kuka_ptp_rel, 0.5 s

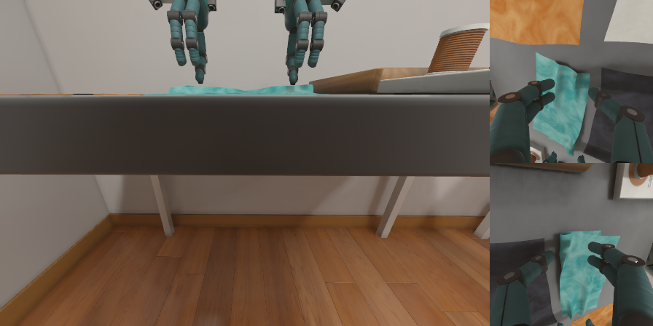R joints 136 52 -81 78 -59 106 58, 525 -100 46, -34 0 -94, -94 0 34, 50, tips 0 -35 145, 12 33 147, -12 33 147. L joints 137 52 -83 77 -59 105 58, 528 95 49, -33 0 -95, 95 -1 -33, 50, tips 0 35 146, 12 -33 147, -12 -33 147. Torso joints 241. Base. Head 0 23. Camera 176 0 1, 92 0 -39, 0 -100 0

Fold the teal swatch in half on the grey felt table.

R: PTP_REL {A1 3.62, A2 2.02, A3 1.33, A4 3.35, A5 -2.41, A6 -0.75, A7 2.18}
R: GRIP(50.9)
L: PTP_REL {A1 3.60, A2 2.12, A3 1.34, A4 3.29, A5 -2.33, A6 -0.58, A7 1.98}
L: GRIP(50.4)
